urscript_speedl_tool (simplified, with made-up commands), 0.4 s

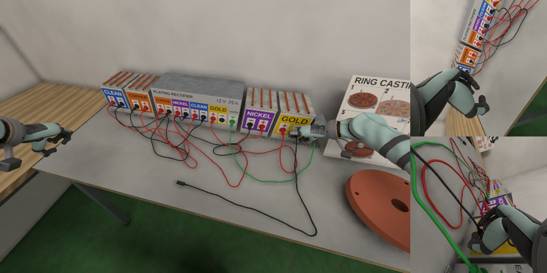R 362 459 433, -9 89 44, -95 -21 25, 9, tips 15 24 91, 15 55 91, 6 36 63. L -414 343 288, -28 96 11, -36 0 -93, 8, tips 15 -25 90, 15 -55 91, 6 -36 62. Base. Head 0 34. Camera 504, 0 72 70, 100 0 0

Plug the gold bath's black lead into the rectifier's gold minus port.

right: speedl(in_tool([0.016, -0.004, -0.096, 0.05, -0.02, 0.05]), a=5)
right: rq_move(228)
right: set_thumb([0.000, 0.000, 0.000])
right: set_index([0.000, 0.000, 0.000])
right: set_middle([0.000, 0.000, 0.000])
left: speedl(in_tool([0.106, -0.031, -0.015, -0.01, -0.07, -0.02]), a=5)
left: rq_move(207)
left: set_thumb([-0.003, 0.012, 0.000])
left: set_index([-0.002, -0.010, 0.000])
left: set_middle([0.000, 0.000, 0.000])
set_base([0.000, 0.000, 0.000])
set_head([0.00, 0.00])
